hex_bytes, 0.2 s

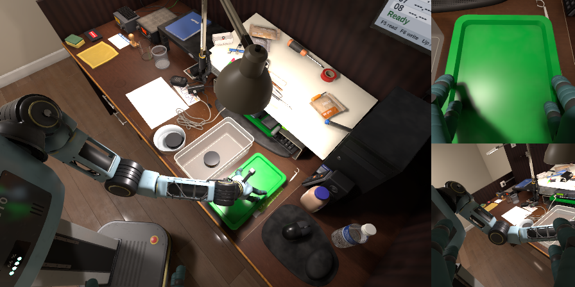R -126 427 -8, -23 19 96, 92 38 14, 112, tips 19 -66 131, 19 66 131, -19 66 131, -19 -66 131. L 127 852 318, 47 78 42, 67 0 -75, 112, tips 19 64 131, 19 -64 131, -19 -61 133, -19 61 133. Camera 900, 0 86 51, 100 1 0

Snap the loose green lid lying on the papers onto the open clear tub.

7FE7F380080080080000080080080080080080080080080080080080093B8056758008008000108008008008008008008007F47F28008017F1
